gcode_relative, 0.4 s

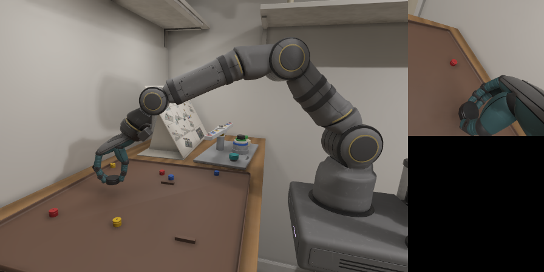R 615 185 51, 0 1 -100, 95 32 0, 25, tips 13 19 104, 20 57 105, 5 56 105. Base. Camera 265 622 283, 26 -94 -23, -96 -27 3

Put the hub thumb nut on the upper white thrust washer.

G91 G1 X-67.1 Y-55.3 Z33.1 A-0.2 B-0.1 C9.1 S10.2
